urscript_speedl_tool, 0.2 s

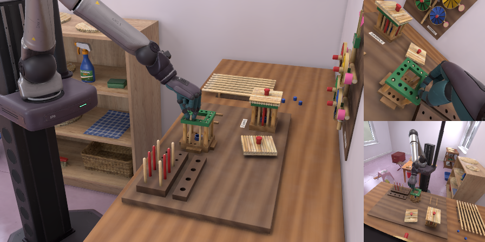R 27 542 1119, 7 100 -2, 97 -7 -22, 0, tips 15 38 124, 16 57 126, 7 45 64, -10 42 57, -22 41 52. Base. Camera 684, 0 45 89, 100 0 0

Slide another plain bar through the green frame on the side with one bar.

speedl(in_tool([0.000, 0.000, 0.000, 0.00, 0.00, 0.00]), a=5)
rq_move(245)
set_thumb([0.001, -0.026, 0.000])
set_index([-0.003, 0.026, -0.003])
set_middle([0.000, 0.000, 0.000])
set_ring([0.000, 0.004, 0.005])
set_little([0.000, 0.000, 0.000])
set_base([0.000, 0.000, 0.00])
